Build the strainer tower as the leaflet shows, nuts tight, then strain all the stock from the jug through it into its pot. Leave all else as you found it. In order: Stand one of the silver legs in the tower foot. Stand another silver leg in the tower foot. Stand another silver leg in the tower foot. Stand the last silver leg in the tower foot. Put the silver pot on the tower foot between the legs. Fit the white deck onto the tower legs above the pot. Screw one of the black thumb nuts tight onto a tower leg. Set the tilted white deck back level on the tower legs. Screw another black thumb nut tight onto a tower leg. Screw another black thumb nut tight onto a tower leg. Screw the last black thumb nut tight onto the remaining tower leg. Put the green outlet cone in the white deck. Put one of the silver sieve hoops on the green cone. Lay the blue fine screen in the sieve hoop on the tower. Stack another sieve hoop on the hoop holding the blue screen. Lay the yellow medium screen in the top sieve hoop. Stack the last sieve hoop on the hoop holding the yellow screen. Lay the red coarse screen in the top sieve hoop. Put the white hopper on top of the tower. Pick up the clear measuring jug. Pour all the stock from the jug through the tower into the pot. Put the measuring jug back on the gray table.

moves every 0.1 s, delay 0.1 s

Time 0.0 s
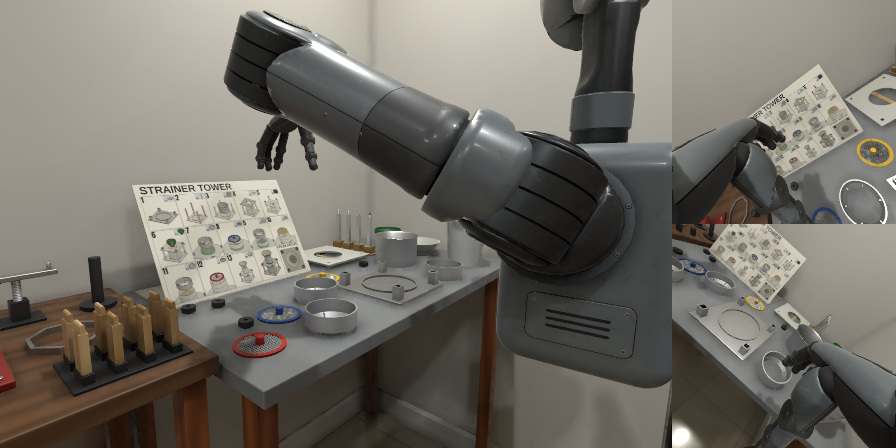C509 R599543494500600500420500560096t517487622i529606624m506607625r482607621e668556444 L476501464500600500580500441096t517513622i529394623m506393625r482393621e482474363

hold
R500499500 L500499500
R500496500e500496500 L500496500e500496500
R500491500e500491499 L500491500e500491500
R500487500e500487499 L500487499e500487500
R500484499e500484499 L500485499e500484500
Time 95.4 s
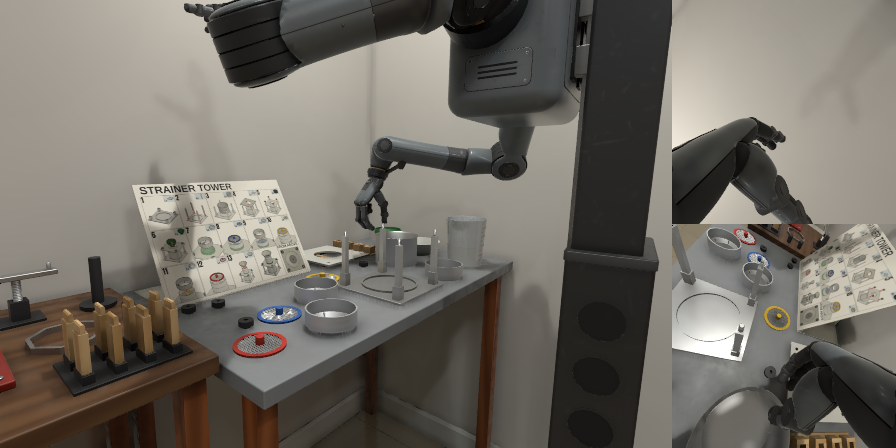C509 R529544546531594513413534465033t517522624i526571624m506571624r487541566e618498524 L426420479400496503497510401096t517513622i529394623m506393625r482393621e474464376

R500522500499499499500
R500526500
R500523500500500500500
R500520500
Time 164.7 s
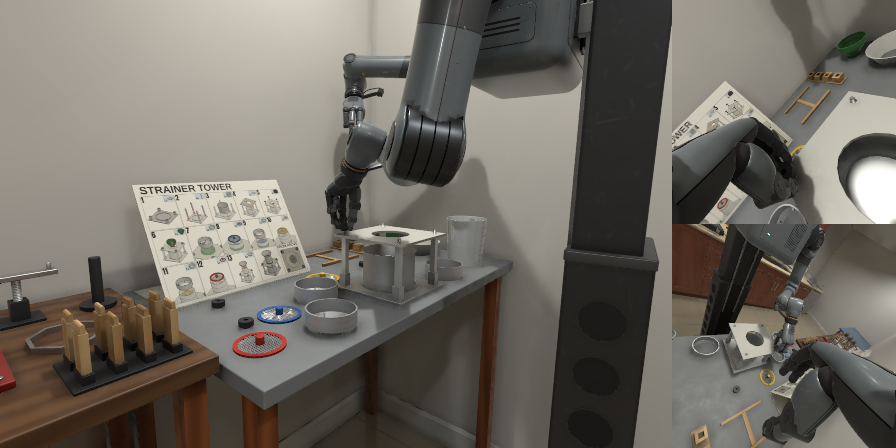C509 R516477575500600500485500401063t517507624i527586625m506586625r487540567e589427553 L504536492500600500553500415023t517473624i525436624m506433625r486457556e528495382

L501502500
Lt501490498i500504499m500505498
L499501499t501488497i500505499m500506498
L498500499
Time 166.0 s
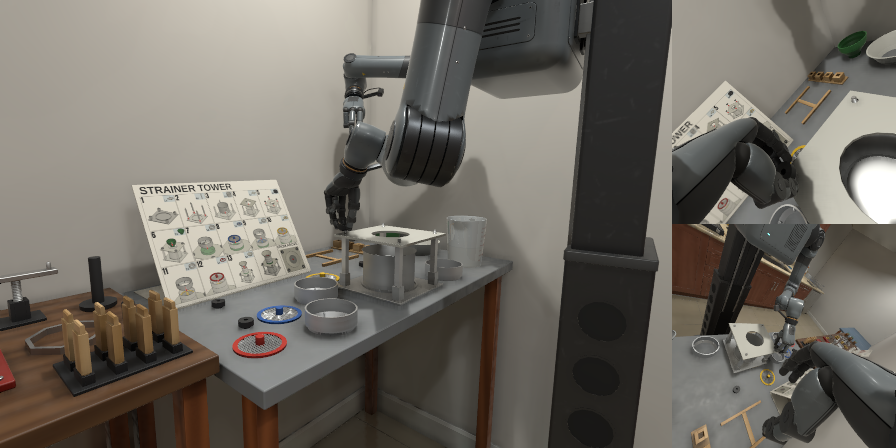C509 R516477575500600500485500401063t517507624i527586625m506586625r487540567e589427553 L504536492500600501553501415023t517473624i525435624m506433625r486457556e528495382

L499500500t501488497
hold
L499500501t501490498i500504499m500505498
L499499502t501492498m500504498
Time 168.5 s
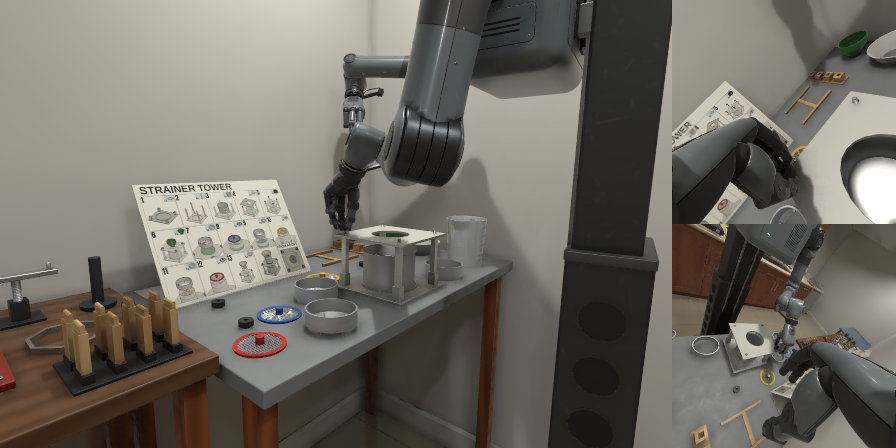C509 R516477575500600500485500401063t517507624i527586625m506586625r487540567e589427553 L503536492500600500553500415022t516473623i525435624m506433625r486457556e528496382

L501500501
L500501500
L500502500m500504499
hold
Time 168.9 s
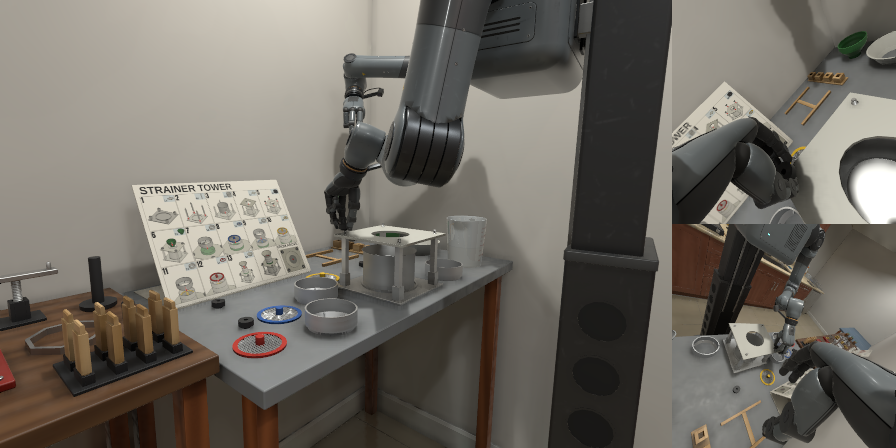C509 R516477575500600500485500401063t517507624i527586625m506586625r487540567e589427553 L504536493500600500553500415023t517474624i525436624m506434624r486457556e528496383

L499502499t501491498
Lt501489498i500504499m500505499
L500500499t501488497i500505499m500506498
L502500499
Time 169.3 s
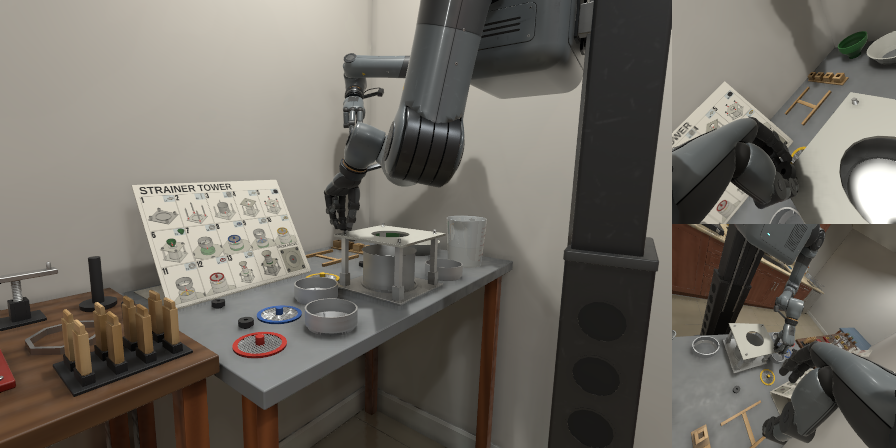C509 R516477575500600500485500401063t517507624i527586625m506586625r487540567e589427553 L504536493500600501553501415022t517473624i525436624m506434625r486457556e528496383

L501500500
L501499500t501493498i500504498m500504498
L502499500
L502500500i500503499
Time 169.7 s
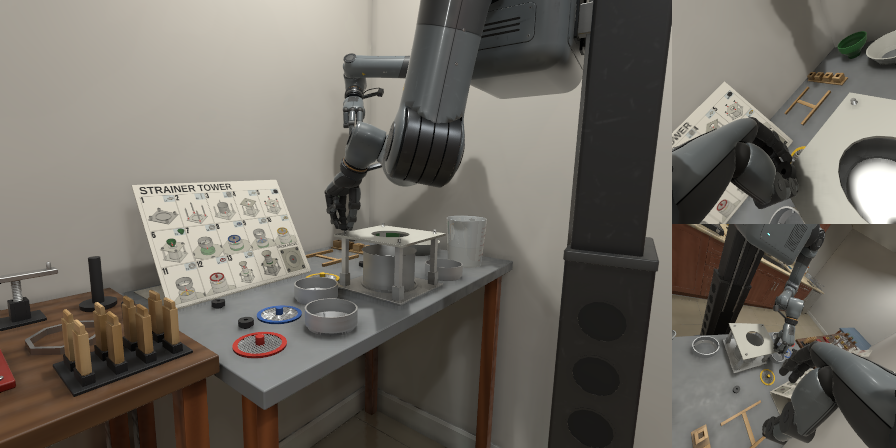C509 R516477575500600500485500401063t517507624i527586625m506586625r487540567e589427553 L504536493500600500553500416023t517473623i525436624m506434625r486457556e528496383

L500501500m500504499
L500502500
L500502500
L500503500
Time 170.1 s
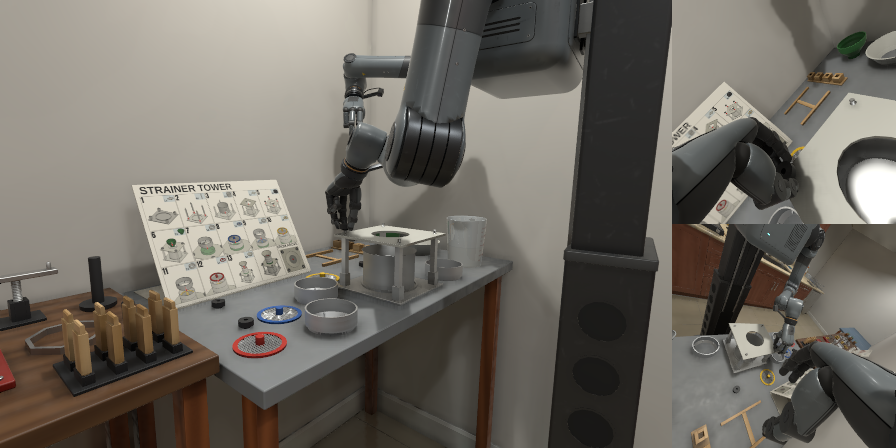C509 R516477575500600500485500401063t517507624i527586625m506586625r487540567e589427553 L505536493500600500553500415023t517473623i525435624m506434625r486457556e528496383

hold
L500502499t500491498i500505499m500505498
Lt500489498i500506499m500506498
hold
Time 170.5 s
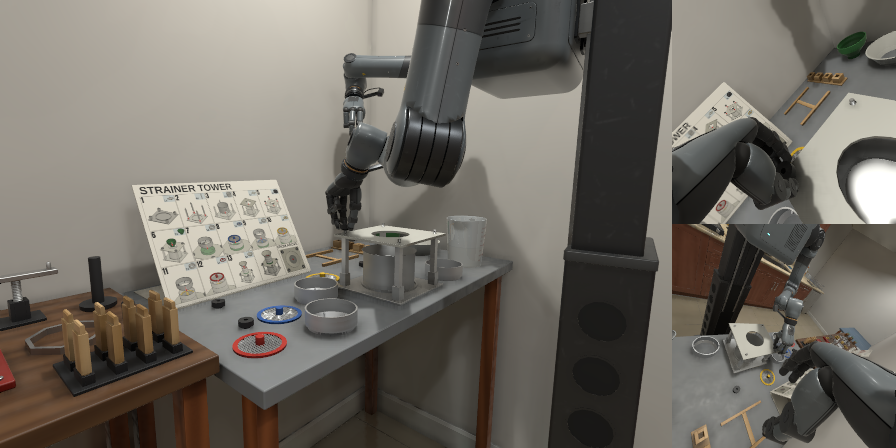C509 R516477575500600500485500401063t517507624i527586625m506586625r487540567e589427553 L505536493500600501553501415022t517473623i525435624m506434624r486457556e528496383

hold
Lt501488497
hold
hold
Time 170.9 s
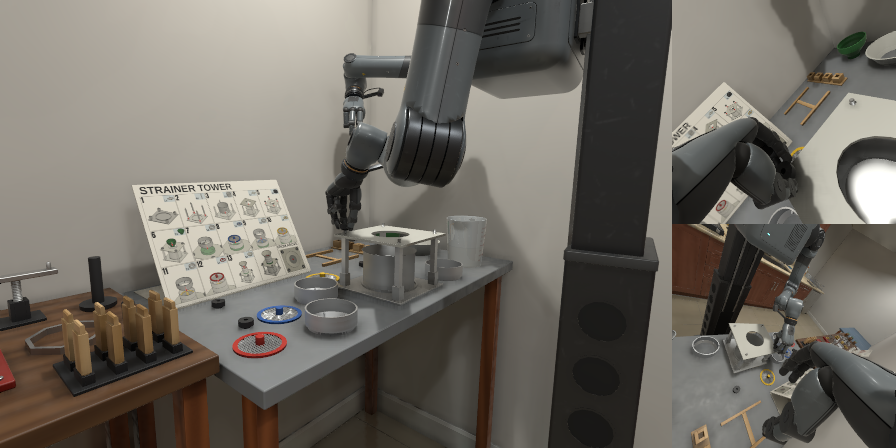C509 R516477575500600500485500401063t517507624i527586625m506586625r487540567e589427553 L505536493500600501553501415022t516473623i525436624m506434624r486457556e528496383

L499502499
hold
L500500498
hold
Lt501491498i500505498
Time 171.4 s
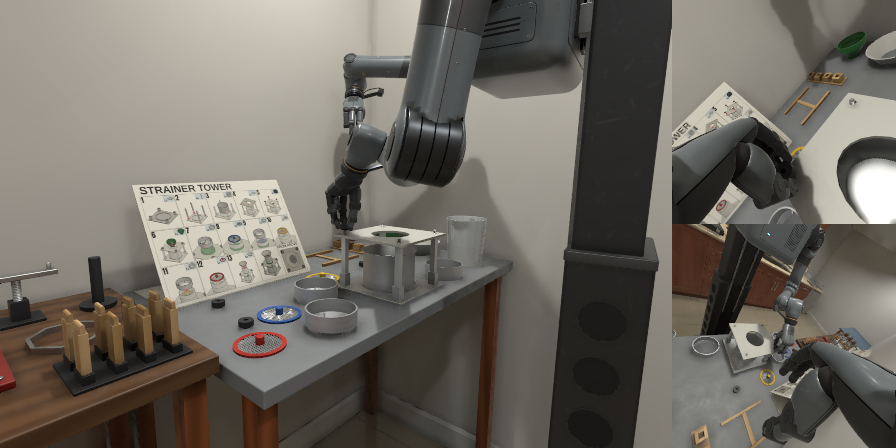C509 R516477575500600500485500401063t517507624i527586625m506586625r487540567e589427553 L505536493500600500553500415022t516473623i525436624m506434624r486457556e528496383

L501499498t501493499i500504499m500504499
hold
L501501500i500503499
hold
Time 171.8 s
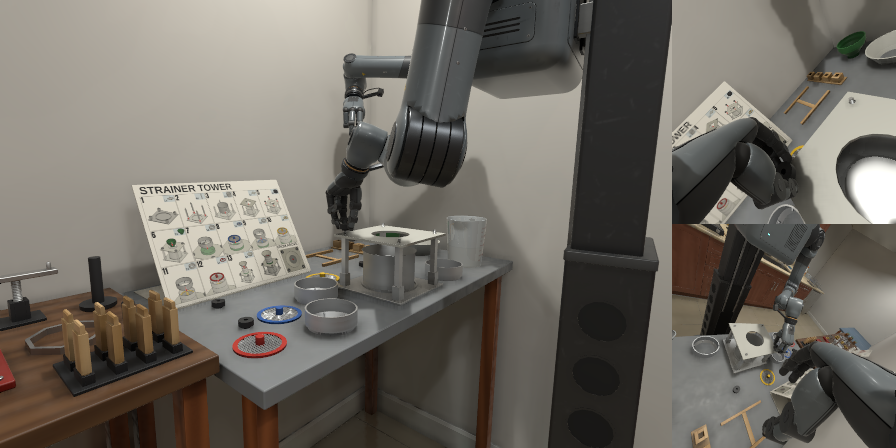C509 R516477575500600500485500401063t517507624i527586625m506586625r487540567e589427553 L505536492500600500553500416023t516474624i525436624m506433625r486457556e528496382

L500502501
hold
L500501501
hold
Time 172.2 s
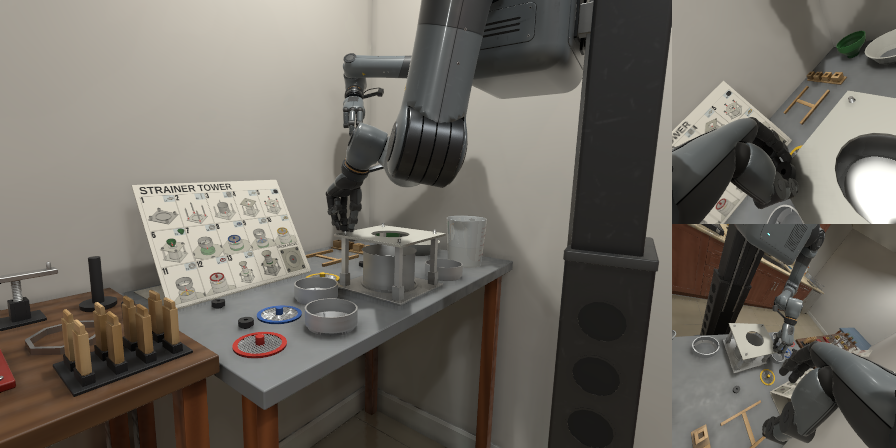C509 R516477575500600500485500401063t517507624i527586625m506586625r487540567e589427553 L505537492500600500553500415023t516474624i525436624m506433625r486457556e528496382

L501501500
L501502500
L500502500
L500502500
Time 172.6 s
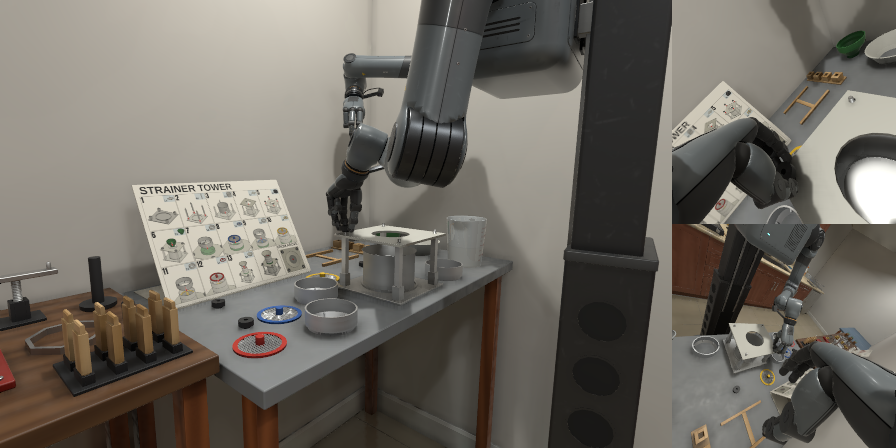C509 R516477575500600500485500401063t517507624i527586625m506586625r487540567e589427553 L505537492500600500553500416023t516474624i525436624m506433625r486457556e529496382

L500502500t502491498
hold
L500503500t502490498i500504499
Lt502489497m500505498
L500503499500500500500t502488497i500505499m500506498
